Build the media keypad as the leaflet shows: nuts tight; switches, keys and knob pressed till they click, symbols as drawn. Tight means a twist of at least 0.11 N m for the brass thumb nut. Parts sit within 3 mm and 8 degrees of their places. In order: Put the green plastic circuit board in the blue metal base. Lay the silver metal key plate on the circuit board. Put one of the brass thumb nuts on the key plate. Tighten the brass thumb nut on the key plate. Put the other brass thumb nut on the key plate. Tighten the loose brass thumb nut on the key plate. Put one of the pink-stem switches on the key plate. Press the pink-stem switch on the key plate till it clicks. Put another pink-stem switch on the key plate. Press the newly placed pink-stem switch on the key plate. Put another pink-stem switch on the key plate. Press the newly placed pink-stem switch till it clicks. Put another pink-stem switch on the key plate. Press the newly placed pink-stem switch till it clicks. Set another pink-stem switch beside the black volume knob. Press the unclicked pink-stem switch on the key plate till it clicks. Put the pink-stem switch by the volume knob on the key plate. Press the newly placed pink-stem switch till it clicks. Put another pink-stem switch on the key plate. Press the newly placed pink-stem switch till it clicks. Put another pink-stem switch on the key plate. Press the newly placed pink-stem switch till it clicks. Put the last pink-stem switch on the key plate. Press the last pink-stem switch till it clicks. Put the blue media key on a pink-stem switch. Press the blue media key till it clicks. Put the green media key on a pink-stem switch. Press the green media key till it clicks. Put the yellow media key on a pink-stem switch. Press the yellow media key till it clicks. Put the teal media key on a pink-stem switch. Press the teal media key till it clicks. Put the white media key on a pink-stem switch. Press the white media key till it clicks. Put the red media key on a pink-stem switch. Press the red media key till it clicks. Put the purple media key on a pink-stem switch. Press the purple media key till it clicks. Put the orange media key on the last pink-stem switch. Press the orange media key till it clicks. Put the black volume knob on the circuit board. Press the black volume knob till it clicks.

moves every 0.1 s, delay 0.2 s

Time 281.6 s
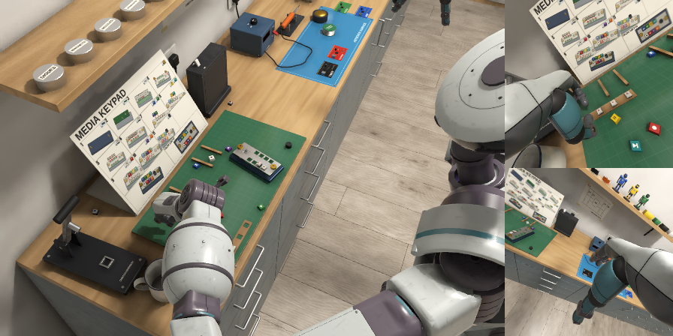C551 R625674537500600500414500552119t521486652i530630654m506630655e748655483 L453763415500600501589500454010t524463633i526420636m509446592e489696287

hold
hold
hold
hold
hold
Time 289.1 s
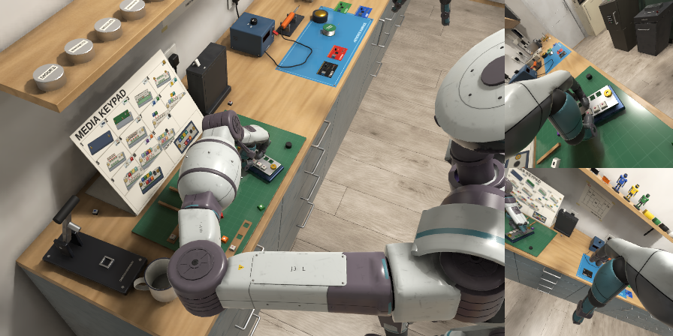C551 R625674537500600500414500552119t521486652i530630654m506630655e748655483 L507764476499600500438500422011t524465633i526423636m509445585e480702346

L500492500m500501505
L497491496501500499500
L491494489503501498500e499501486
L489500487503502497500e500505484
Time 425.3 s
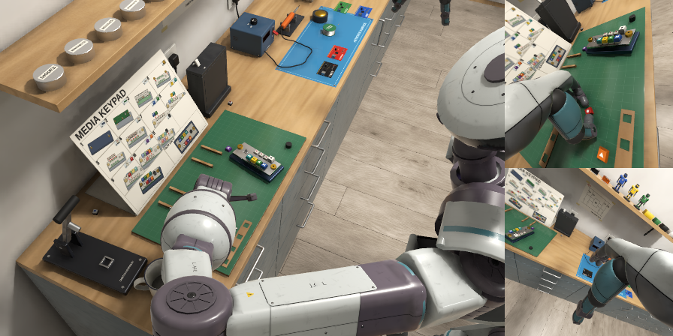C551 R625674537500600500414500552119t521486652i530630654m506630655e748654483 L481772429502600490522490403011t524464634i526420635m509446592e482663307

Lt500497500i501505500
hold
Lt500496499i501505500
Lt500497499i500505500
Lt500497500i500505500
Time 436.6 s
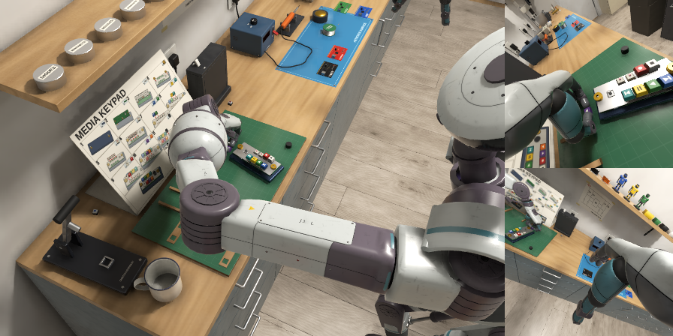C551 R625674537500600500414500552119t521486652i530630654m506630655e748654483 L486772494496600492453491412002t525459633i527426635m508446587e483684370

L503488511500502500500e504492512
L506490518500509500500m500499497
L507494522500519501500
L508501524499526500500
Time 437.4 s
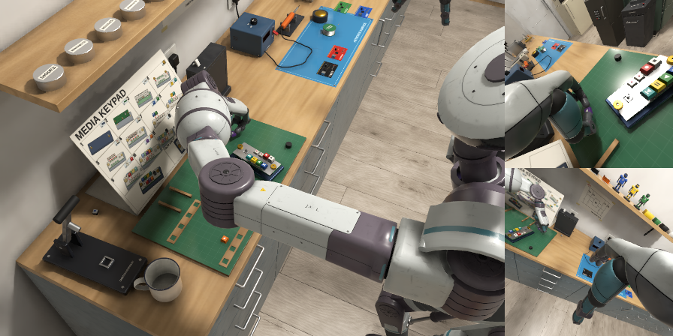C551 R624674537500600500414500552119t521486652i530630654m506630655e748653484 L489767508493600495421491439003t524459633i527426636m508445581e491690388

L507509516499519501500
L503512509499510501500
L500511504499504501500
L499508500
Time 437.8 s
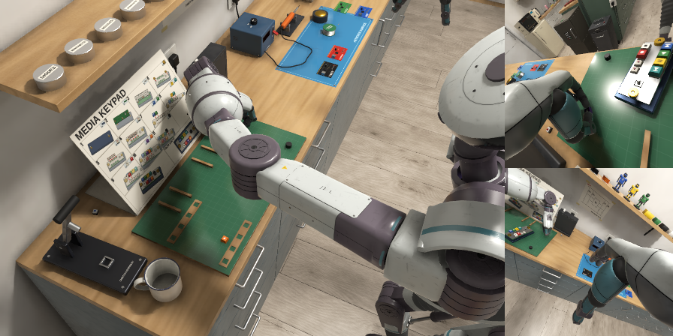C551 R625674537500600500414500552119t521486652i530630654m506630655e748653484 L493769516492600498405491469003t524459633i527426636m508445581e506695410

hold
hold
hold
hold
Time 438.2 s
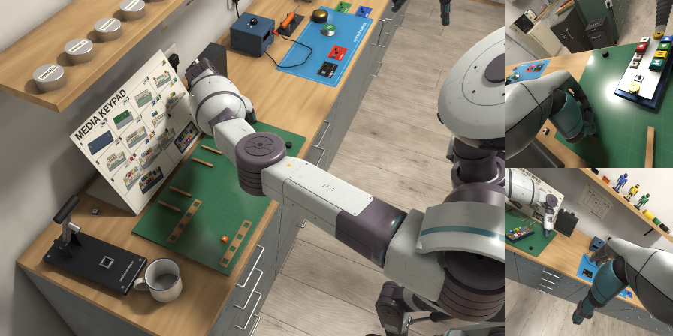C551 R624674537500600500414500551119t521486652i530630654m506630655e748654484 L492772517491600497405491471003t524459633i527426636m508445581e510697414

Lt500498499i500502499
Lt500499500i500501500
Lt500501500i500499500
hold
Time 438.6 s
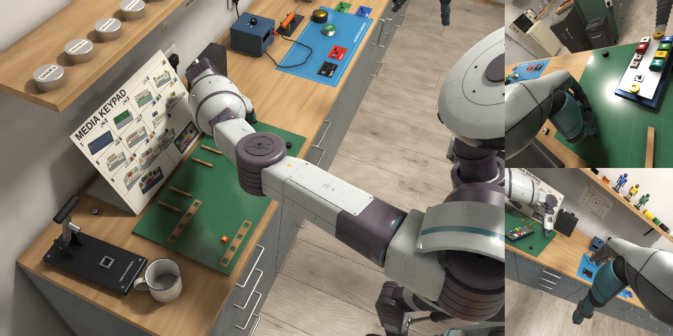C551 R625674537500600500414500552119t521486652i530630654m506630655e748654484 L492772517491600497405490471003t524459633i527426636m508445581e510697414

Lt500502500i500498500
Lt500502500i500498500m500500501
Lt500505500i499494500m500501506
Lt500503500m500500507
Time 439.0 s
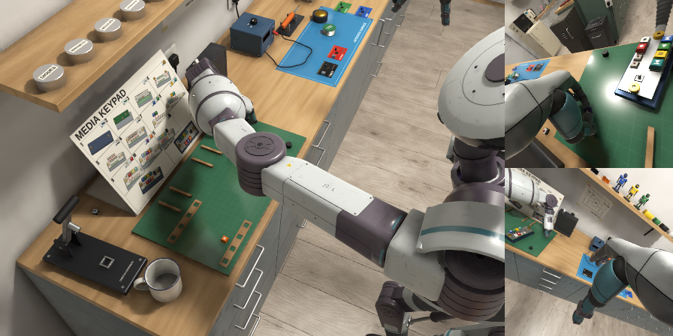C551 R625674537500600500414500552119t521486652i530630654m506630655e748654483 L492772517491600497405490471005t524460633i527425636m508445581e510697414

Lm500500508
Lm500500505
hold
hold
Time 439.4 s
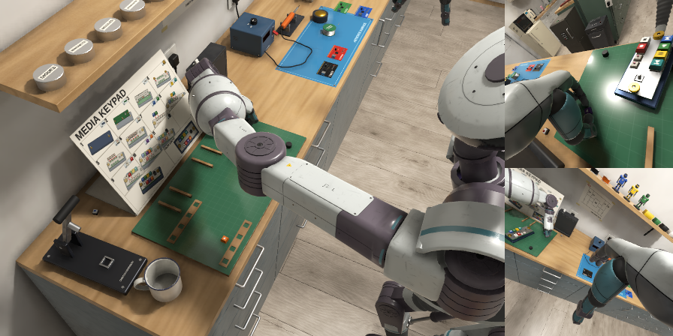C551 R625674537500600500414500552119t521486652i530630654m506630655e748654483 L492772517491600497405490471010t524463633i526420636m508445589e510697414

L500496500m500500501
L500490500
L499487500500496500500m500500501
L498488499500487500500m500500501
L497492499501478500500
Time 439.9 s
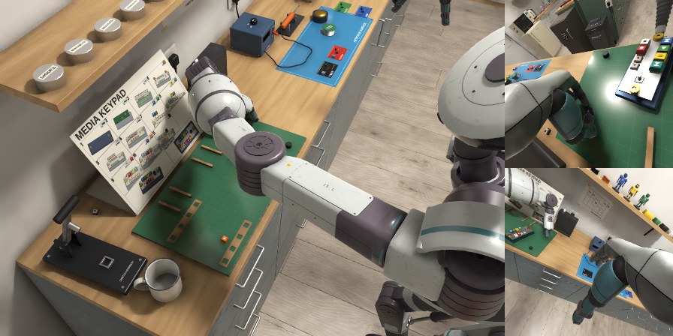C551 R625674537500600500414500552119t521486652i530630654m506630655e748654483 L492770517491600497405490471010t524463633i526419636m508446591e509696413

L496497499501471500500m500500501
L496500498501467499500e473494464
L496500498501466499500e476489465
L496499499501466500500e480486469
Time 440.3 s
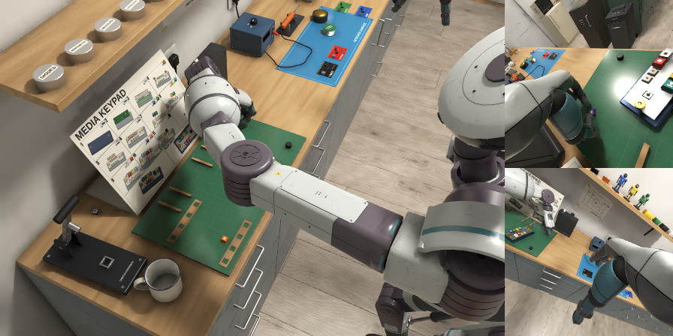C551 R625674537500600500414500551119t521486652i530630654m506630655e748654483 L491766516491599494417489445010t524463633i526419636m508446592e500694403

L496499499501466500500e483482473
L496500498502466500500e486476478
L496500498502466500500e490470484
L496499499501467500500e496464492
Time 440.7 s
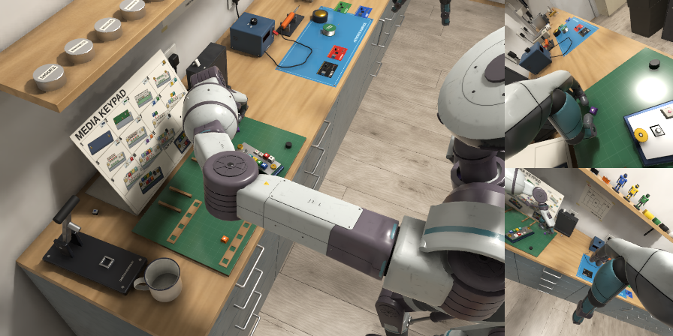C551 R625674537500600500414500552119t521486652i530630654m506630655e748654483 L490766516495599490455489411010t524463633i526419636m508446593e492687391

L497501498501469500500e500464499
L497499499501474500500
L498500499501482500500
L499501500500490500500
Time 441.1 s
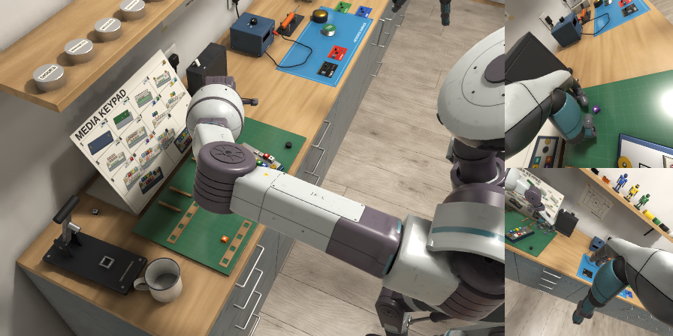C551 R625674537500600500414500552119t521486652i530630654m506630655e748654483 L488766515500599490502490401010t524463633i526419636m508446593e490673387

L499500500500496501500
hold
hold
L500500500500500500500
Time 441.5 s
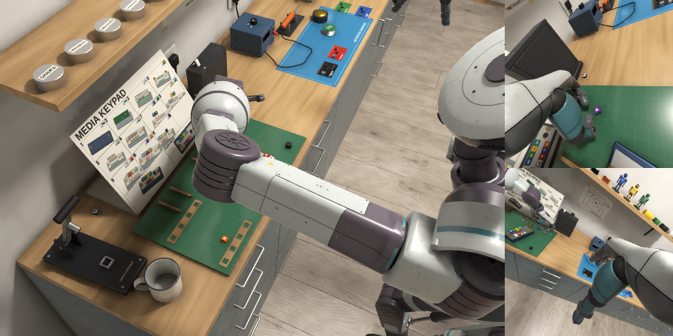C551 R625674537500600500414500552119t521486652i530630654m506630655e748654484 L488766515502600491520491403010t524463633i526419636m508446593e491667388

hold
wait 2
L506505502500501500500e502499503
L511510503500502500500e503502507
L511513503e503504507
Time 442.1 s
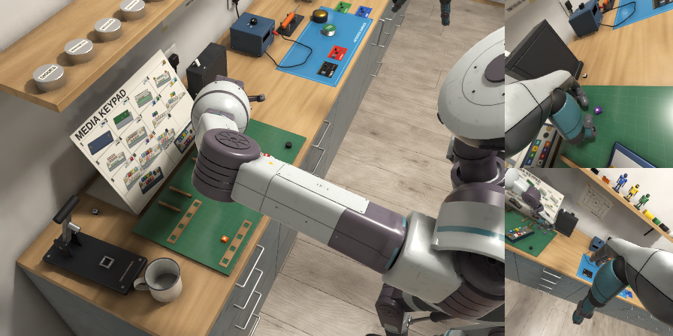C551 R625674537500600500414500552119t521486652i530630654m506630655e748654483 L488766515502600491520491402010t524463633i526419636m508446593e491667388

L506512502
L503508501
hold
hold
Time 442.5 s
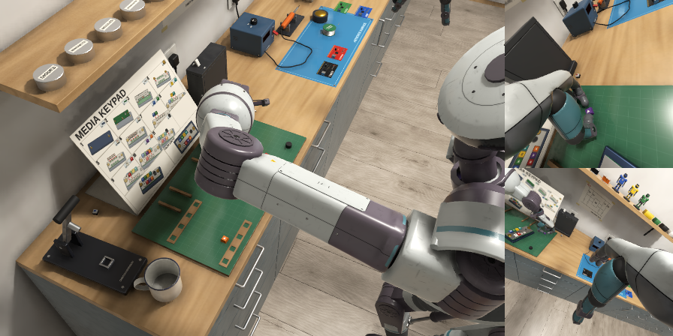C551 R625674537500600500414500552119t521486652i530630654m506630655e748654483 L492771516502600491519491402010t524463633i526419636m508446593e492668390

hold
Lt500499500i500502500
Lt500496500i500505500
Li500505500
Li501505500
Lt500498500i501505500
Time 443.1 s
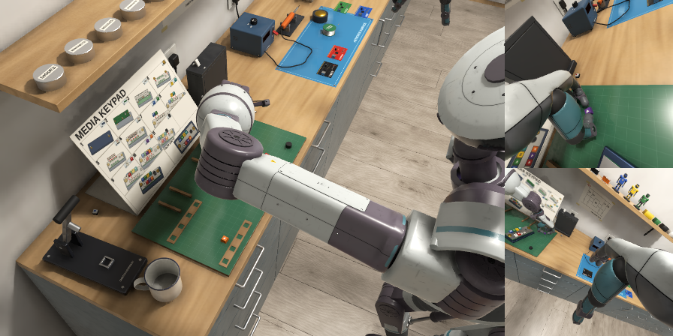C551 R625674537500600500414500552119t521486652i530630654m506630655e748654483 L492772516502600491518491402008t524462633i526421636m508446593e492669391

Lt500498500i501505500
Lt500497500i500505500
Lt500500499i500502499
Lt500498498i500503497m500500497
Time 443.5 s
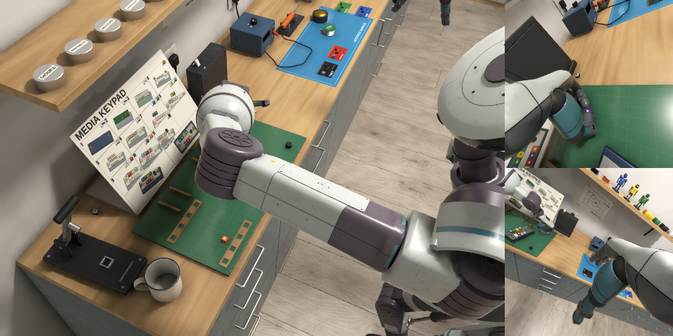C551 R625674537500600500414500552119t521486652i530630654m506630655e748654483 L492772516502600491518491402003t524459633i527427636m508446593e492669391

Lm500501496
Lt501495498i501505498
L500495500t501495499m500500496
L500489500m500500496
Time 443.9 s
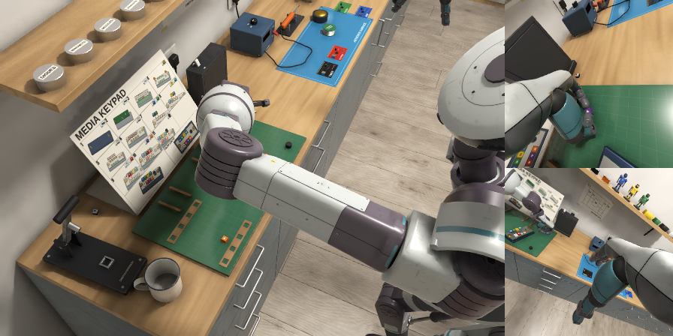C551 R625674537500600500414500552119t521486652i530630654m506630655e748654483 L492772516502600491518491402003t524460633i527427635m508446590e492669391

L500479500t501496499m500500496
L501472499500501500500m500500496e499484495
L505469493500506500500e496483487
L511473483500513500500m500499497e491489478
